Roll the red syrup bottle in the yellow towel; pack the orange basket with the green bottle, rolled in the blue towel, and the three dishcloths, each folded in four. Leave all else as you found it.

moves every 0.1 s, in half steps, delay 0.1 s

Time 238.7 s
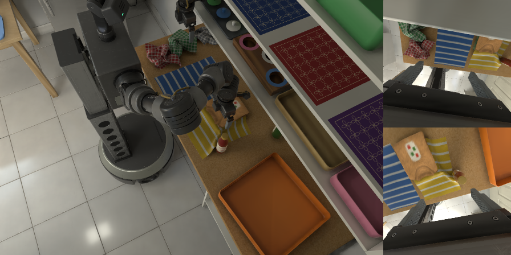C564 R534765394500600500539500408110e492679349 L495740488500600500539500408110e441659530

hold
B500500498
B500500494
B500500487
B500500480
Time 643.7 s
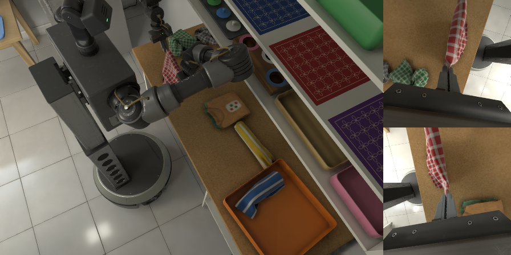C564 R499790455494596528586490550002e537686401 L471790503522596481414510450002e419704561

R533536520506502492500e513546500 L531536518504500491500
R532536517506502492500e514556498 L532536517504500491500
R532536517504500491500e514548495 L534536518504500491500
R534536518504500491500 L533536520506500492500
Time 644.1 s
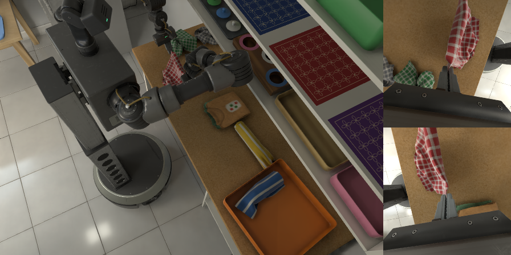C564 R505797458499595531586485549002e540693401 L477797507526595483414515451002e420709561

R533536520504500491500 L531536518506500492500
R530536520506500492500 L531534518504500491500
R531536518506500492500 L531536518504500491500
R532536517506500492500e508544493 L533536520504500491500
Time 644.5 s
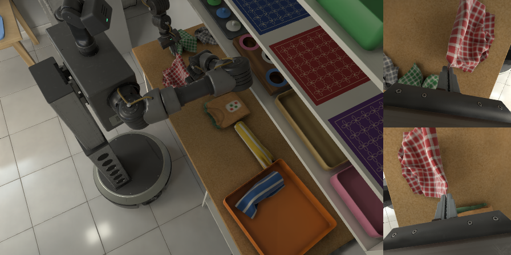C564 R511804462504594534584478549002e541701401 L483804510531594486415521451002e421715560

R534536518504500491500e507552490 L534536518504500491500
R534538518504500491500 L531536518504500491500
R533536520506500492500 L531536518506500492500
R533534520506500492500 L533536520506500492500
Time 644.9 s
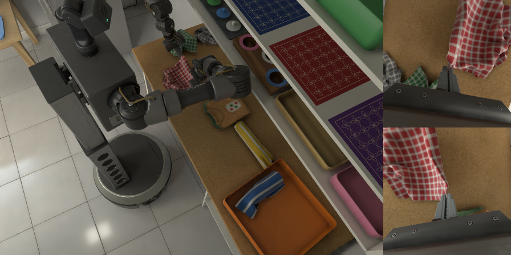C564 R518812466510592537583472548002e542711400 L490812514537592489417528452002e422722559

R531534518504500491500 L534534518504500491500e509524492
R533534520504500491500 L533534520504500491500
R533532520506500492500 L534532521504500491500
R536530522506500492500e499538494 L536532522504500491500
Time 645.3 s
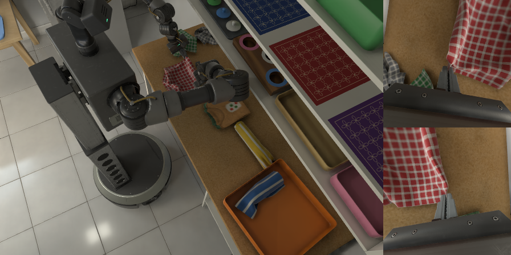C564 R525819470515590540581466547002e542717400 L497819518542591492418534453002e424727558

R537528520505500494500e499542492 L537526520504500491500
R534524518504500495500e498538493 L534522518
R531520516504500495500 L530520517504500495500
R525512514 L525514514
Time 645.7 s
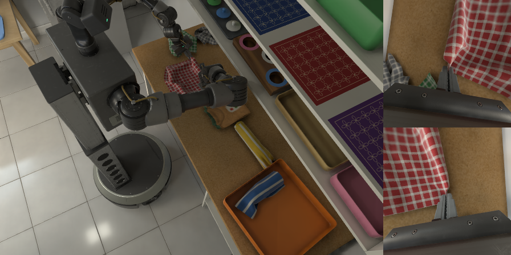C564 R532825474519589543580461546002e542725399 L504825522546589494420539454002e426732556

R517510510 L517512510
R508506506501500498500
R503502502 L503500502501498498500
hold
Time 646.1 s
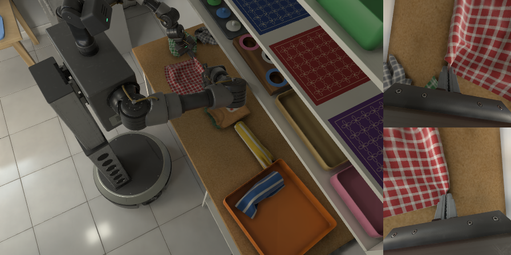C564 R536827476520588544579459546002e541728399 L508827525547588495421540455002e428734554

hold
hold
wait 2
R499498502
hold
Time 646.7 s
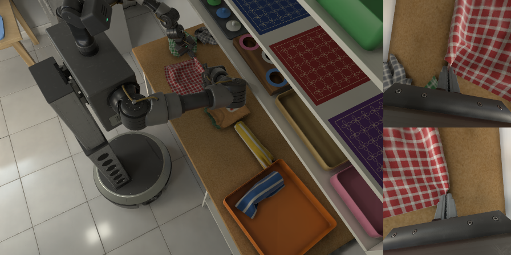C564 R536827476520588544579459546002e541728399 L508827525548588496421541454002e428734554

hold
hold
R500498500500500500515 L500498500500500500514
R498496499500500500514 L500496500
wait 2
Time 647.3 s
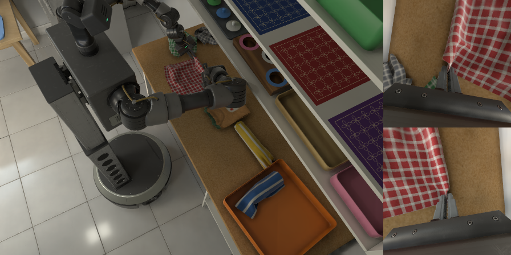C564 R536826476520588544579459546012e541727399 L508827525548588496421541454012e428734554

hold
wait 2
R508500503500500497500 L505500504501500498500
R516500509502502494500 L511498508502500494500
R520500513504502491500 L519498512504500491500
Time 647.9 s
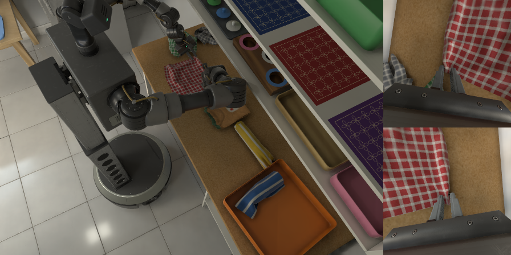C564 R536826477521587544579458546016e541727399 L508827525548588496421541454016e428734554

R520498513506500489507 L519496514506500489507
R514494508506500489500 L514492508506502489500
R503486502505500494516 L503484502504500491516
R485468496 L490468490e492478511
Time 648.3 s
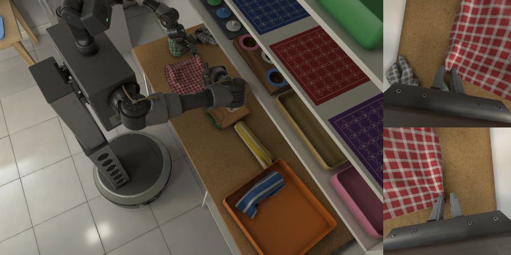C564 R540826479527584547576451544024e541728400 L512826527554584499424549456026e426735555

R474452491501500498505 L479452482501500498505
R468450489499500502500e502458504 L474450478499500504500
R467456488495500506500 L471458478497500508500
R464462488492500511500 L471462476493500512500
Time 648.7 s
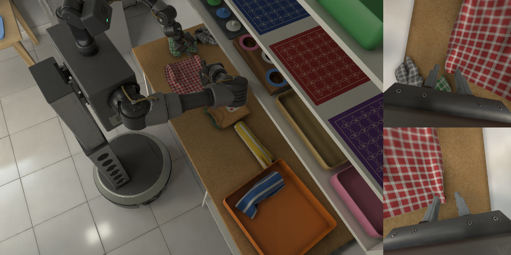C564 R536818477528584547575451543036e542723399 L508818525555584500425549456037e425729557

R461468486489500514503 L469468474492500517500
R459468484489500514500 L466468472494500518500
R458470483488502516500 L464470471492500517504
R456472482488502516500 L463470470492500517500
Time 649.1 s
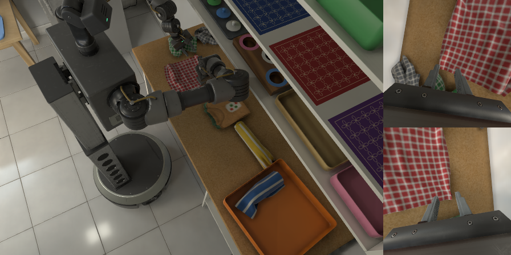C564 R527810474519589541580461546039e542714401 L501810519546589496420539454037e426721557

R453474482488500516503 L461472468491500518505
R452474484489500514500 L460476467491500518500
R450476483489500514500e494474511 L459478464492500517500
R452482481489500514500e494474511 L461480466492500517500e512472497
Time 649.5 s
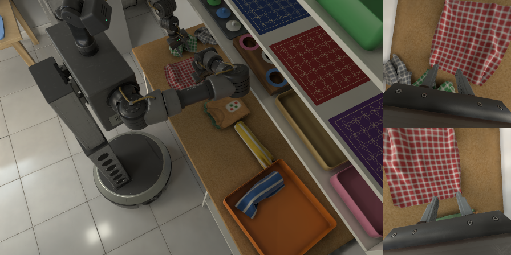C564 R519806471511593535583472548042e541711402 L494806513536593491417528452042e426717557

R456486482490500513500 L464484471494500515500
R462488487493500510500 L470488477496500512503
R473492492495500506500 L476494482497500508500
R486496495
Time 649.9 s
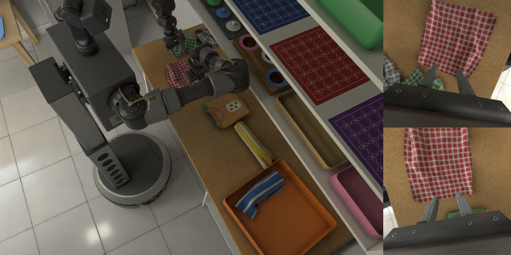C564 R510802468503596529585482549042e540707404 L487802507527595487415518451045e428713556

L495500496
hold
L501500498
R500500500
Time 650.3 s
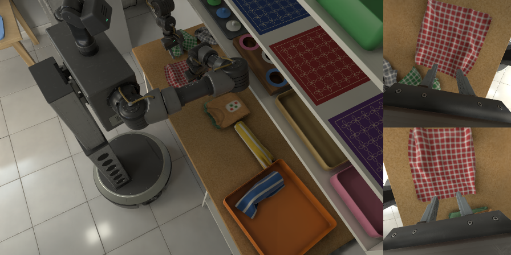C564 R508802467502596528585484550042e540706405 L485802506526596486414516451045e428713556

R500504503499500502500 L503504500500500503500
R503514510498500503500 L508514503499502504500
R506526515496502505500 L515526504498504506500
R508538519495502506500 L521538506497506508500
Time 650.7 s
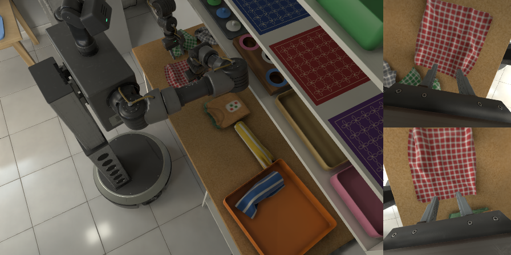C564 R509804468500596527586486550042e540707405 L486804506524596486414514451045e429713556

R510548520494502508500 L524546508497508510497
R510556520493500510500 L524556508498508513500
R507560518492502511500 L519560504498508513500
R503562512492502511500e488544523 L513564502498510513500
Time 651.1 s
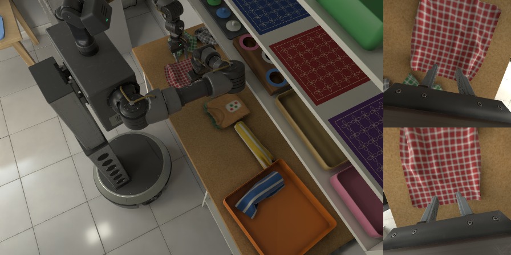C564 R511814472495597522587494549042e539715408 L491814508515597483410506456042e434719552

R501560508494502508500e487538520 L506560502498508509500
R500556503496500505500 L502556501498506506500
R497546500 L500546500
R498534499 L498534499
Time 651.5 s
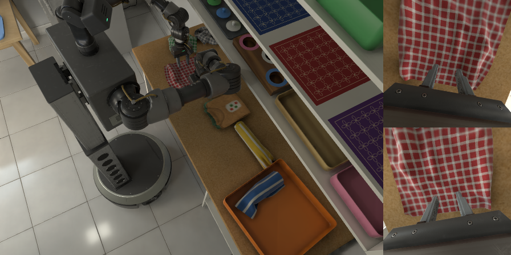C564 R511827474489598518587500549042e536725413 L493827508508598480408499461042e440728546

R500522500 L498522499502500501500
L500510500
hold
hold
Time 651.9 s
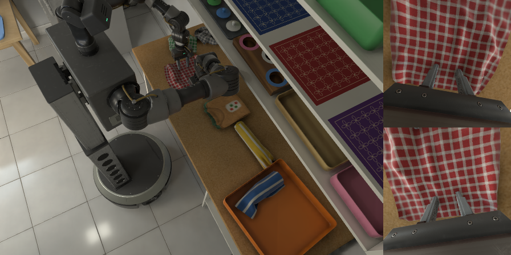C564 R511829474490598518587500549042e536727413 L492830508507598481408499461042e440730545

hold
R500500500 L500502500
R500502500 L500504500
L500506497
R500502500500500500494 L500508497500500500494
R500504500
L500506500
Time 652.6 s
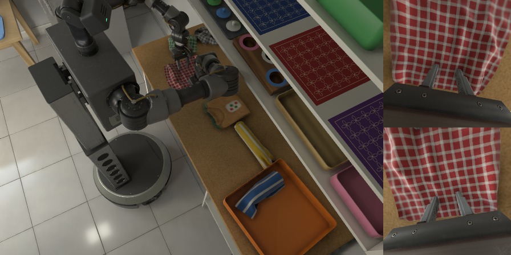C564 R511830474490598519587500549036e536727413 L493830508508598481408500461037e440730545

hold
R500504500499500502494 L498506499499500502494
hold
R501502498500500500494 L497508500500500500494
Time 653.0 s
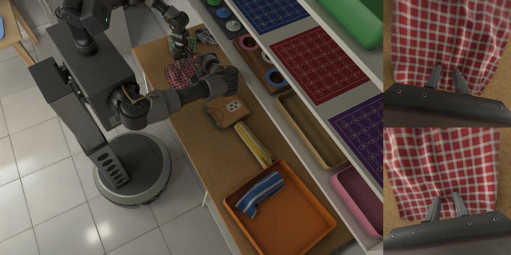C564 R511830474490598518587500549031e536727413 L493830508508598481408500461031e440730545

hold
R501504498500500500494 L497506500499500502494
hold
hold
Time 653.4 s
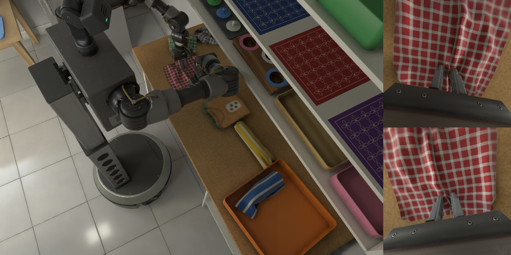C564 R511830474490598519587500549019e536727413 L493830508508598481408500461019e440730545

L499508502
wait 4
R501504498499500502494 L499506502500500500494
hold
L498508503
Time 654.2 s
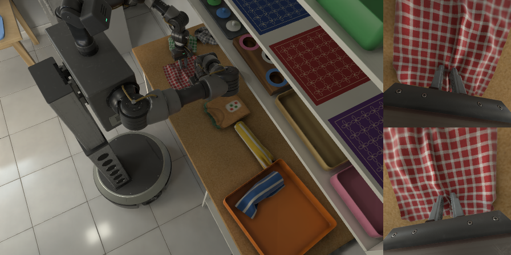C564 R511830474489598519587500549019e536727413 L493830508508598481408500461014e440730546

hold
hold
hold
R501504498500500500493 L496508502500500503493
R501504498500500500493 L496508502500500503493
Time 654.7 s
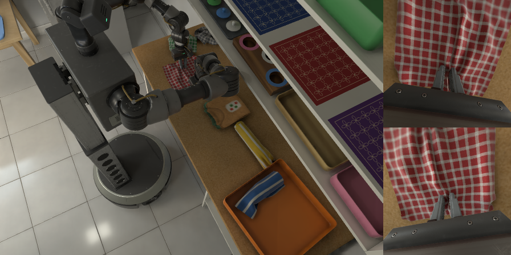C564 R511830474489598519587500549007e536727412 L493830508508598481408500461007e440730546

R501504498500500500495 L497508500502500501495
hold
hold
hold
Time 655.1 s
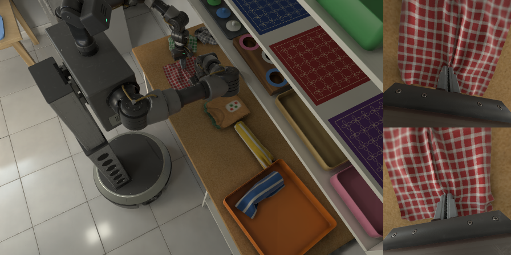C564 R511830473490598519587500549002e536727412 L492830508508598481408500461002e440730545

hold
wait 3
R501502498498500499500 L496504502500498500500
R501500498500500497500 L496502502501496498500
R501496498501500496500 L497496500501492496500
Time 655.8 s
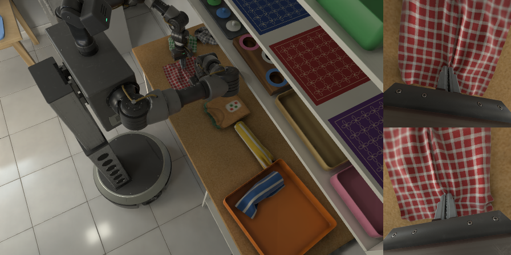C564 R511830473490598519587500549002e536727412 L492830508508598481408500460002e440730546

R501490498502500494500 L497490500502490494500
R500482500503500492500 L497482500503488492500
R502474501503500490500 L499476502504488491500
R504468501504500488500 L503468502506492489500
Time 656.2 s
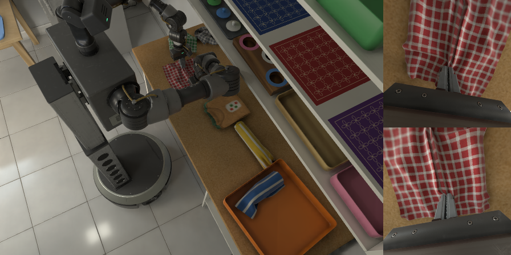C564 R511828473493598520587496549002e536726412 L492828508513598483411504455002e437730548

R506462502507500488500 L505462504507496488500
R508456503507500488500 L507456508507500488500
R509450504508500486500 L508450506507500488500
R512448504508500486500 L508448509508500486500
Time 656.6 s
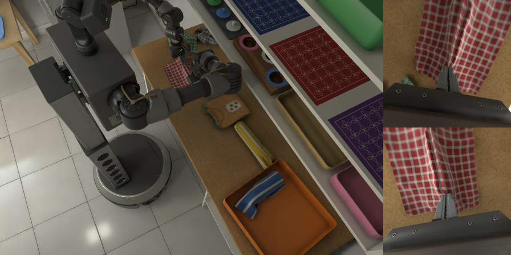C564 R512820474501597524587487548002e537720411 L493821509522597488413513452002e434726551

R510448503506500485500e500456503 L508448509508500486500e490482507
R510452503505500486500e498456509 L510452507508500486500e493464510
R512454504506500485500 L508454509508500486500e494460508
R512460504508500486500 L508458509508500486500e492470504
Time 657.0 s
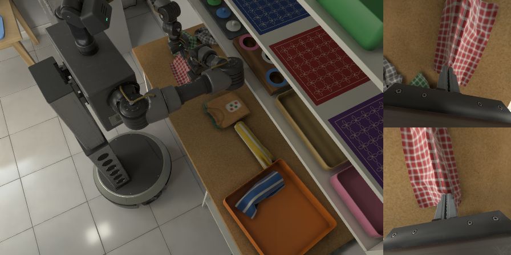C564 R515809475512595530584475547002e537711411 L495809510532594493416526453002e431718554

R512460504508500486500 L510460507510500487500
R512466504505502486500 L510466507510498487500
R510474503505502486500 L507474508508498489500
R509480502506500489500 L507480508504500491500
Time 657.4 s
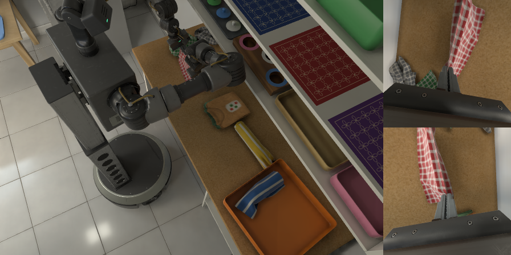C564 R517802476519592534582465546002e537706412 L497802511540592498418535454002e430715555

R506486502503500492500 L505486506505500494500
hold
hold
L499500502500500500500
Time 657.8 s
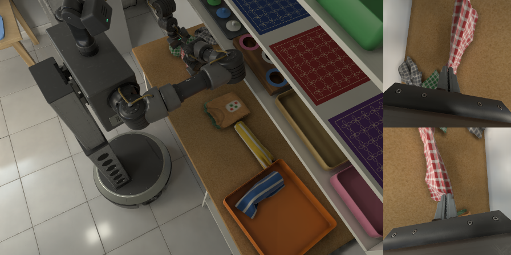C564 R518799477524590537580460545002e536704412 L498799512545590501420540455002e430714555

hold
hold
hold
hold
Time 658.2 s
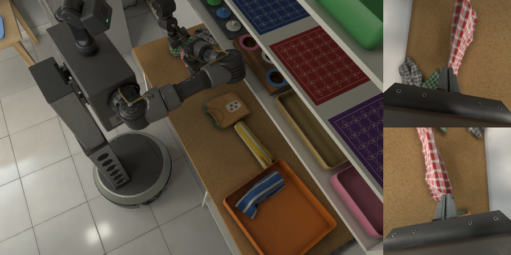C564 R518799477524590537580460545002e536704412 L498799512545589500420540455002e429714555

hold
hold
hold
hold
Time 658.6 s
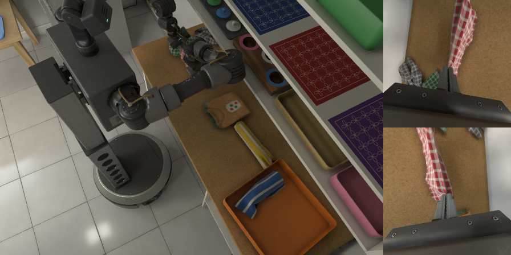C564 R518799477524590537580460545002e536704412 L498799512545589500420540455002e429714555

hold
hold
hold
hold
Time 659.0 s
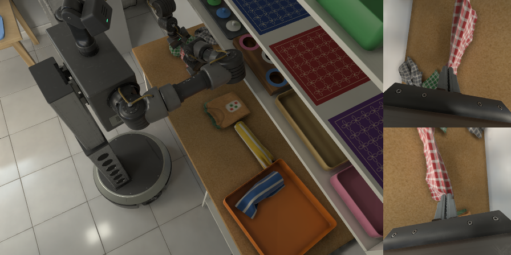C564 R518799477524590537580460545002e536704412 L498799512545589500420540455002e429714555

hold
R507506500 L502506504
R512512504500500497500 L508512506503500500500
R512520504501500496500 L509520504504500498500
R506528502 L508526503
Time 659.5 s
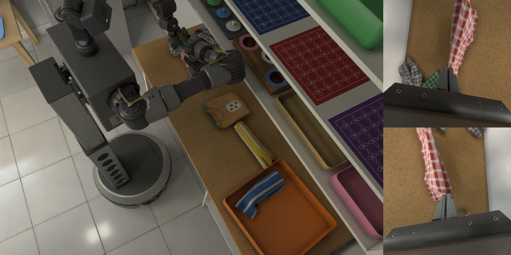C564 R519800477526589537579459545002e537706412 L499801513545589501420541456002e430715555

R495534496501500498500 L494532498
R484534491 L483534492
R475526484 L472528487
R467518480 L466520482
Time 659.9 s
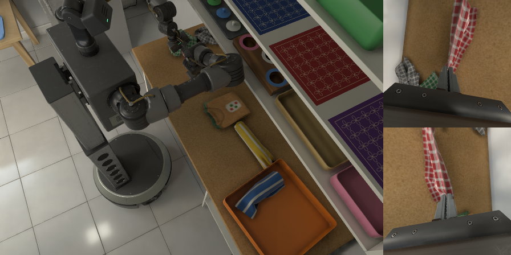C564 R518806477526589538579458544002e537710413 L498806512546589502421542456002e430719555

R464512478e491504518 L460514480e495506504
R460512477 L458510479e496504502
R461512478 L460510480e497506500
R464516478 L462516481e497512500
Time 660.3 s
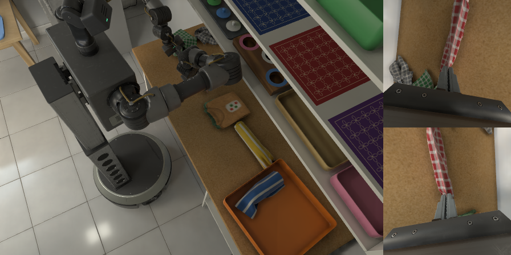C564 R510808473526589538579458544002e535712416 L491808508546589502421542456002e429721555

R467520480 L466522482501500498500
R472524481 L468524483
R473528482500500497500 L469528484
R472530484 L471532486
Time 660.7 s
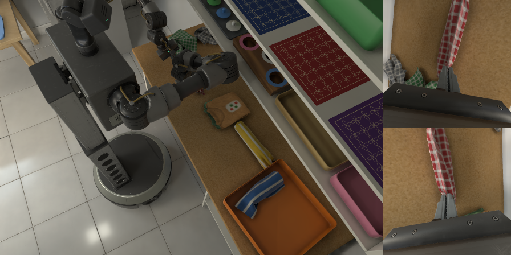C564 R504813469526589538579458544002e533715419 L484812504547588502421543456002e428724556

R472532484 L471534486501500498500
R473532482501502498500 L471532486
R472530481 L469530484
R472528481 L469530484
